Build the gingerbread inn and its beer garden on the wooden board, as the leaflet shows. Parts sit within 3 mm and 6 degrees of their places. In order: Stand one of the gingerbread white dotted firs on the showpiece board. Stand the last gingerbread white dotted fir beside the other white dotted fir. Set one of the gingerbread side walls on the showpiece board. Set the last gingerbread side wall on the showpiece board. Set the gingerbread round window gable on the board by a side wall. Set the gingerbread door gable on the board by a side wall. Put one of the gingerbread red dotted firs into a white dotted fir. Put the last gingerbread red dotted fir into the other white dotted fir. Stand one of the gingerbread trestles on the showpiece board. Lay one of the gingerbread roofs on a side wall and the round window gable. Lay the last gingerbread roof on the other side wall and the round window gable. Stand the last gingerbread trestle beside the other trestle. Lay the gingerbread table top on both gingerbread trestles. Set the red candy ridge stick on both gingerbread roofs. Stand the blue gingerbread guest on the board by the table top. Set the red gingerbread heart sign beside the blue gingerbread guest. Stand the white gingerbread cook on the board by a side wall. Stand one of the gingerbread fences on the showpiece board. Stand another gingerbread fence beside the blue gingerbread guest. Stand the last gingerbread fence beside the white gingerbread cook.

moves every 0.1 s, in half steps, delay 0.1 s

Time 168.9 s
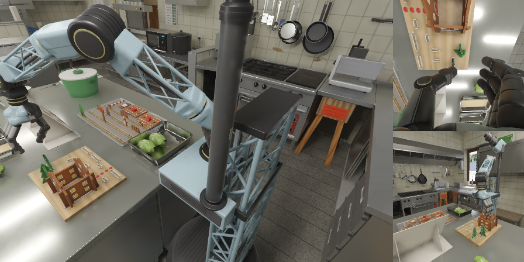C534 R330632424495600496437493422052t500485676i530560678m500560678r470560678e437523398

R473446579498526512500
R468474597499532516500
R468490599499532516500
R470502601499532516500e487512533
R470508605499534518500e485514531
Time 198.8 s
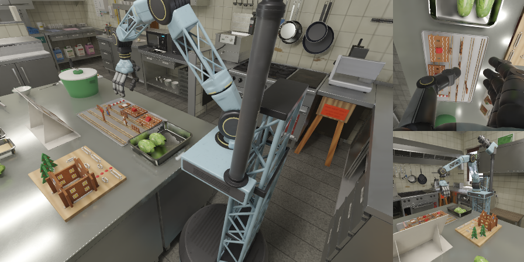C534 R405620536500600500441500419053t500494673i530576678m500570678r470576678e478506457

hold
hold
hold
hold
R500494506500504498500
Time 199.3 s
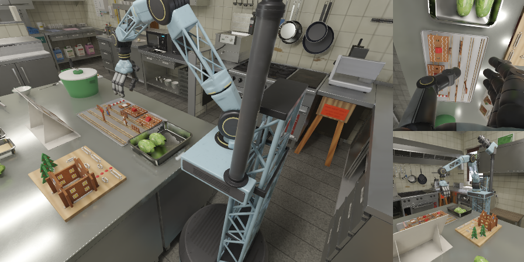C534 R405620536500600500441500419053t500494673i530576678m500570678r470576678e478506457

R500490512498510496500
R499498522496518494500
R497512532494526492500
R497524536494532488500
R495530536494534488500
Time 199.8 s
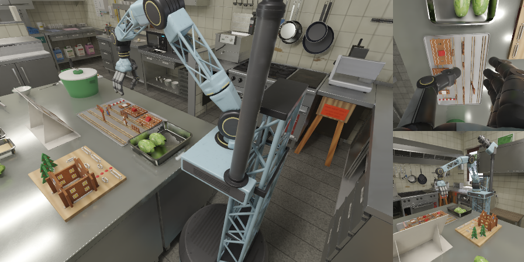C534 R405620541505600496429501430053t500494673i530576678m500570678r470576678e473510460

R495530536494534488500
R496530538492534488500
R493530536492534488500
R493530536494534488500
R491528534494534488500e464562541
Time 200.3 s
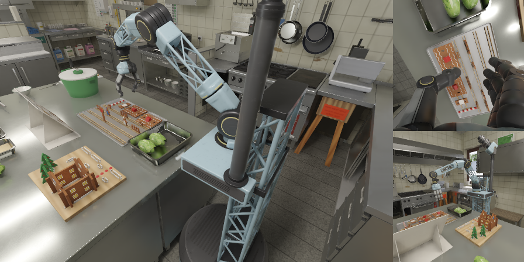C534 R403628551514598486410507456053t500494673i530576678m500570678r470576678e462524471

R489528534494534488500e466566543
R485528533494534488500
R487528533494534488500
R487526533492534490500
R483526533492536490500
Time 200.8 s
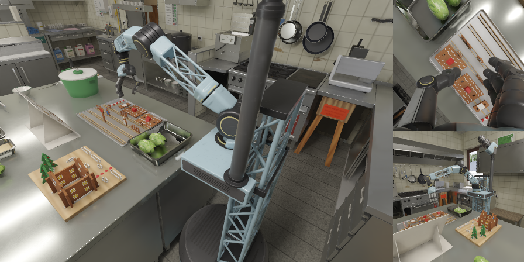C534 R400636560519595475402516487053t500494673i530576678m500570678r470576678e453542484

R481526533494536488500
R479528531494534488500
R477528529492534492500
R473528527494536494500
R467526523496538496500
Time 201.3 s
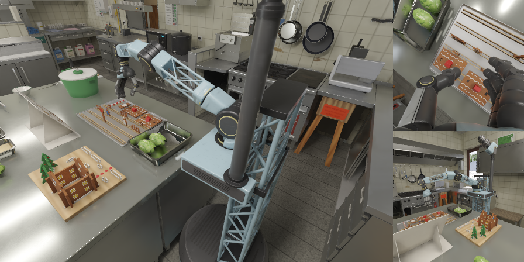C534 R394643568518591463405526518053t500494673i530576678m500570678r470576678e451563501

R459526516496538500500
R452528512498536504500
R450528508502536506500
R446526506504538508500
R444524504504538512500
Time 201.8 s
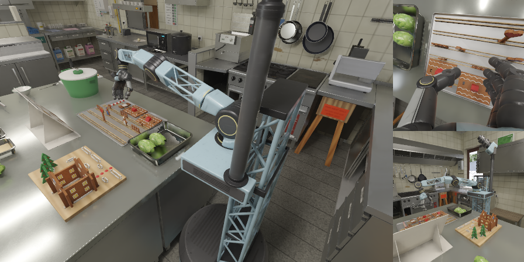C534 R382650571504591458417526549053t500494673i530576678m500570678r470576678e454580512

R444524506504536512500
R444522508506536512500
R446522512506536512500
R447520514506536512500e487486478
R449522516506536512500
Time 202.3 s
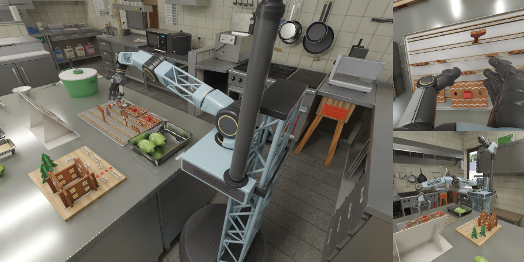C534 R367657573483592464436518575053t500494673i530576678m500570678r470576678e453580510

R449522518506538512500
R453518520506538512500
R455516524508536510500
R455518526508536510500
R455518526508536512500
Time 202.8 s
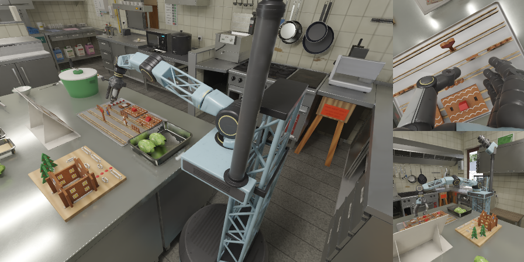C534 R353663579465591477464509593053t500494673i530576678m500570678r470576678e450579507

R459516528508536512500
R463514527506538510500
R465514531506538510500
R467514531508536510500
R469514531508536510500
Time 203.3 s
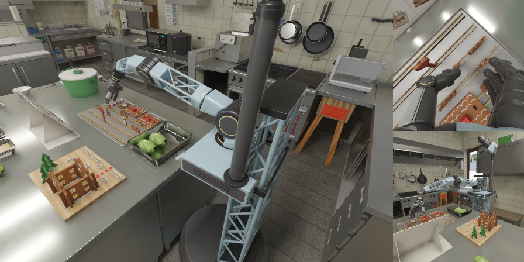C534 R343667587453588496497503600053t500494673i530576678m500570678r470576678e447579503

R471514531508538510500e479506473
R475512535508538510500e479510471
R477510533508536510500
R481510535508536510500
R485512535508536510500
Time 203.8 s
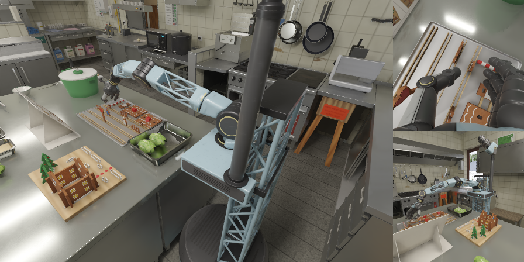C534 R336671596448584517531499595053t500494673i530576678m500570678r470576678e443583498

R485512533508536510500
R489510530508536510500
R493514526506530508500
R495516520506524506500
R497518516506518504500
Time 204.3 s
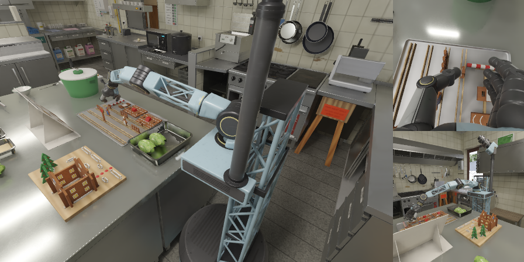C534 R333675605450579537558499581053t500494673i530576678m500570678r470576678e439590494

R498520508504510504500
R498512502502504502500
hold
hold
hold
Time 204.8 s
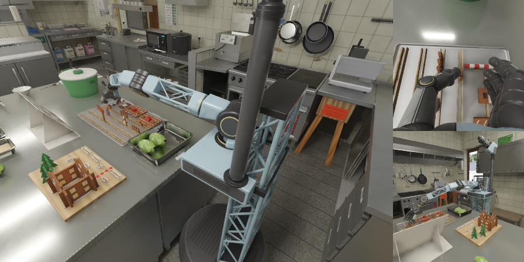C534 R332678606451577541563498577053t500494673i530576678m500570678r470576678e438594492

Rt500494503i500494501m500492501r500494501
Ri500490502m500490501r500490502
Ri500490502m500490501r500490502
Rt500497501i500490501m500490500r500490501
Ri500490501m500490500r500490501
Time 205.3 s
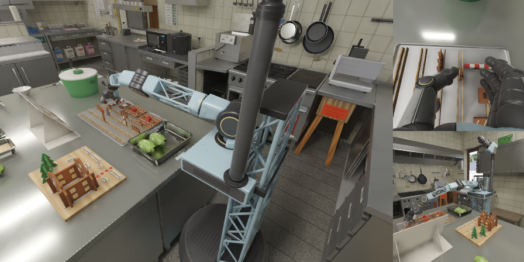C534 R332678606451577541563498577049t500489676i530567680m500561679r470567680e437594492

Ri500490501m500490500r500490501
Ri500490501m500490500r500490501
Ri500490500m500490499r500490500
Ri500490500m500490499r500490500
Ri500490500m500491499r500490500
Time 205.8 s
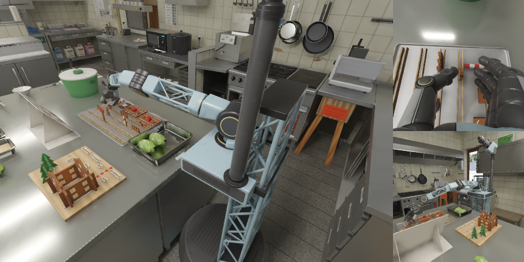C534 R332678606451577541563498577035t500487676i530552681m500545678r470552681e437594492

Ri500490499m500493500r500490499
Ri500490499m500493500r500490499
Ri500490499m500493500r500490499
Ri500492499m500495500r500490499
Ri500494498r500490498
